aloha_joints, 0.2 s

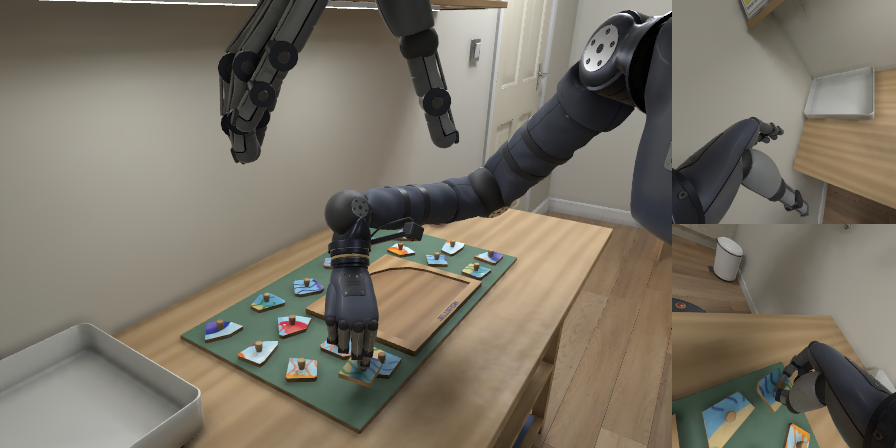R joints 17 38 -27 99 73 -78 -61, 441 -188 71, 0 0 -100, 7 100 0, 1, tips 15 36 124, 16 59 125, 6 44 69, -10 40 61, -21 40 55. L joints 106 42 -74 113 76 -97 68, 508 138 483, 0 0 -100, -100 0 0, 96, tips 15 12 123, 21 -106 124, 4 -106 125, -13 -107 122, -28 -104 102. Torso joints 753. Base. Camera 549 436 543, -10 -92 -37, -99 11 -1
[1.853, 0.731, -1.295, 1.969, 1.334, -1.698, 1.186, 1.00, 0.015, 0.012, 0.123, 0.021, -0.106, 0.124, 0.004, -0.106, 0.125, -0.013, -0.107, 0.122, -0.028, -0.104, 0.102, 0.303, 0.669, -0.474, 1.733, 1.283, -1.355, -1.060, 0.01, 0.015, 0.036, 0.124, 0.016, 0.059, 0.125, 0.006, 0.044, 0.069, -0.010, 0.040, 0.061, -0.021, 0.040, 0.055, 0.753, 0.000, 0.000, 0.000]

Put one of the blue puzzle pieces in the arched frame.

[1.851, 0.733, -1.295, 1.973, 1.332, -1.697, 1.188, 1.00, 0.015, 0.012, 0.123, 0.021, -0.106, 0.124, 0.004, -0.106, 0.125, -0.013, -0.107, 0.122, -0.028, -0.104, 0.102, 0.077, 0.752, -0.312, 1.930, 1.174, -1.217, -0.764, 0.00, 0.016, 0.043, 0.123, 0.017, 0.053, 0.124, 0.006, 0.044, 0.068, -0.010, 0.040, 0.060, -0.021, 0.040, 0.054, 0.754, 0.000, 0.000, 0.000]
